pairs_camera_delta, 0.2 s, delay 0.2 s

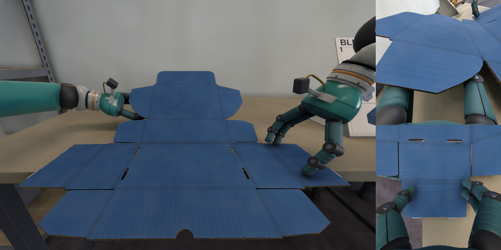R 214 54 324, -43 84 35, -6 -41 91, 92, tips 0 -55 146, 12 54 147, -12 53 146. L -120 -51 505, 94 13 30, 11 76 -64, 15, tips 0 17 145, 12 -15 147, -12 -16 147. Base. Head 0 22. Camera 973, 0 -93 -37

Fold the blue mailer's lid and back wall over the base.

R: position x=+5 y=+12 z=+4 rotation rx=-0.9 ry=+0.2 rz=-0.3 grip=+1 thumb thumb_x=+0 thumb_y=+0 thumb_z=+0 index index_x=+0 index_y=+0 index_z=+0 middle middle_x=+0 middle_y=+1 middle_z=+1 | L: position x=+0 y=-25 z=-18 rotation rx=+11.6 ry=+5.1 rz=+4.3 grip=+1 thumb thumb_x=+0 thumb_y=+0 thumb_z=+1 index index_x=+0 index_y=+0 index_z=+0 middle middle_x=+0 middle_y=+0 middle_z=+0 | base forward=+0 left=+0 turn_left=+0.0
